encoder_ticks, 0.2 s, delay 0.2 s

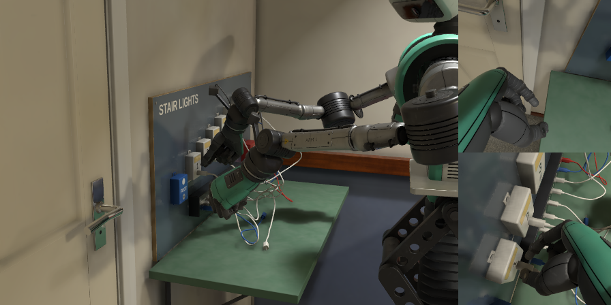R joints 62 10 -62 76 23 -101 157, 601 -31 1013, 55 30 -78, -3 -93 -38, 6, tips 20 33 125, 23 62 126, 7 46 63, -10 43 56, -22 42 51. L joints -5 86 -11 124 60 -39 86, 441 271 1000, 11 -60 -80, -88 -43 21, 14, tips 15 -26 125, 15 -67 125, 7 -43 74, -10 -40 66, -21 -39 59. Torso joints 355. Base. Camera 102 1349 1389, 29 -93 -23, -95 -30 1
2752,2158,1342,2917,2304,897,3838,6,20,33,125,23,62,126,7,46,63,-10,43,56,-22,42,51,1987,3022,1923,3454,2727,1602,3028,14,15,-26,125,15,-67,125,7,-43,74,-10,-40,66,-21,-39,59,355,0,0,2048

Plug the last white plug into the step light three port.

2709,2362,1360,3204,2390,1021,3595,14,16,26,125,16,67,125,7,44,72,-10,41,62,-21,40,56,1987,3023,1923,3453,2730,1602,3027,14,15,-26,125,15,-67,125,7,-44,74,-10,-40,67,-21,-40,58,355,0,0,2048
